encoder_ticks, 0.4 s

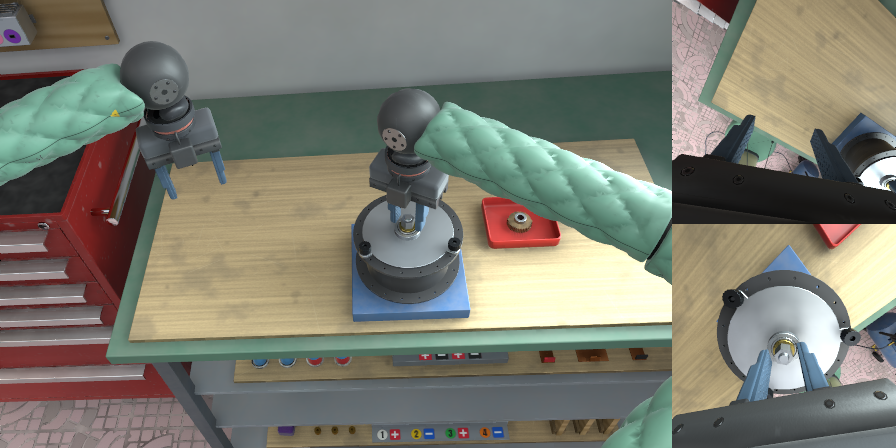R joints 128 60 -111 112 111 -94 85, 675 -334 169, 0 0 -100, -57 -82 0, 33. L joints 120 26 -97 94 -63 95 -99, 740 -4 249, 0 0 -100, 23 -97 0, 70. Torso joints 467. Camera 58 -214 930, 64 0 -77, -10 -99 -8
3502,2725,787,3327,3312,978,3018,33,3412,2343,949,3115,1329,3124,919,70,467

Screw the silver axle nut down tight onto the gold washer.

3504,2724,788,3324,3315,974,3024,33,3412,2343,949,3115,1329,3124,919,70,467
